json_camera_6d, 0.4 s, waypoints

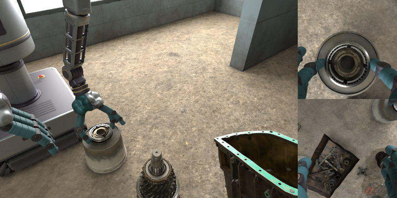R -413 176 592, 4 79 61, 82 -38 43, 202, tips 0 -119 232, 37 116 235, 0 116 235, -37 116 235. L -264 177 1088, 30 89 33, -73 44 -52, 119, tips 0 75 232, 37 -125 232, 0 -72 235, -37 -125 232. Camera 1004, -4 -79 -61
{"right": {"position": [-0.413, 0.176, 0.592], "rotation": [-0.573, -0.484, 0.661, 0.818, -0.378, 0.433], "gripper": 0.202, "thumb": [0.000, -0.119, 0.232], "index": [0.037, 0.116, 0.235], "middle": [0.000, 0.116, 0.235], "ring": [-0.037, 0.116, 0.235]}, "left": {"position": [-0.264, 0.177, 1.088], "rotation": [0.610, 0.087, -0.788, -0.733, 0.441, -0.518], "gripper": 0.119, "thumb": [0.000, 0.075, 0.232], "index": [0.037, -0.125, 0.232], "middle": [0.000, -0.072, 0.235], "ring": [-0.037, -0.125, 0.232]}}

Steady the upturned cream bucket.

{"right": {"position": [-0.413, 0.176, 0.592], "rotation": [-0.573, -0.484, 0.661, 0.818, -0.378, 0.433], "gripper": 0.202, "thumb": [0.000, -0.119, 0.232], "index": [0.037, 0.116, 0.235], "middle": [0.000, 0.116, 0.235], "ring": [-0.037, 0.116, 0.235]}, "left": {"position": [-0.264, 0.177, 1.087], "rotation": [0.609, 0.087, -0.788, -0.733, 0.442, -0.518], "gripper": 0.104, "thumb": [0.000, 0.047, 0.229], "index": [0.037, -0.125, 0.232], "middle": [0.000, -0.031, 0.229], "ring": [-0.037, -0.125, 0.232]}}
